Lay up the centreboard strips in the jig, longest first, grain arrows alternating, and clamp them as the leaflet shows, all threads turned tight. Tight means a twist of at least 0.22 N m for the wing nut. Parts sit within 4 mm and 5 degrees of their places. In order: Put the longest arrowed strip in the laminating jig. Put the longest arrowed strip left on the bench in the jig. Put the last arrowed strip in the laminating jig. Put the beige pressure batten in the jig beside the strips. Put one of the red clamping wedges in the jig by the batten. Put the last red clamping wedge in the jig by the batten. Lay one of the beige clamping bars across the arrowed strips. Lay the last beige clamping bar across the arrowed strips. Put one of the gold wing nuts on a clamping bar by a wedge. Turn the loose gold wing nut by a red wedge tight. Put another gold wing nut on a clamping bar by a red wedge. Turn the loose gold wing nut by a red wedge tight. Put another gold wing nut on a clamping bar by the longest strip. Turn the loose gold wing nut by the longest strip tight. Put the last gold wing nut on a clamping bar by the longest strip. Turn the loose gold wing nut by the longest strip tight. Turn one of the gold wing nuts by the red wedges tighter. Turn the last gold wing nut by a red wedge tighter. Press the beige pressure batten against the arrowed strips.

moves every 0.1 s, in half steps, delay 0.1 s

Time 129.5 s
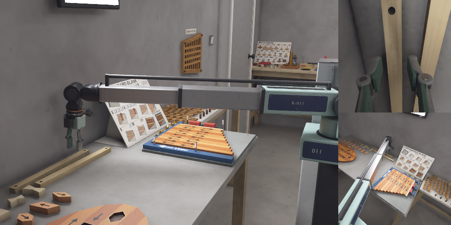C515 R399627603492600504590509458036e428571600

hold
R497524500
R496546502
R495562503
R495558503
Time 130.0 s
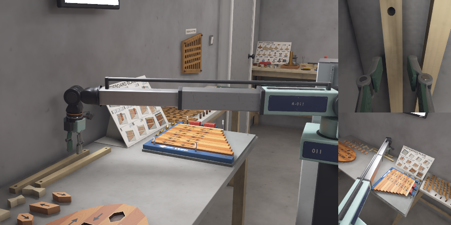C515 R398633603492600504590509458036e428576600

R496538502
R497520500
hold
hold
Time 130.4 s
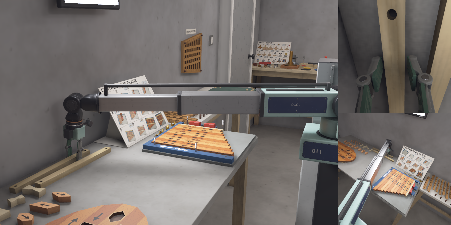C515 R398638603492600504590509458036e427581600

R500500500500500500481
hold
hold
hold
hold
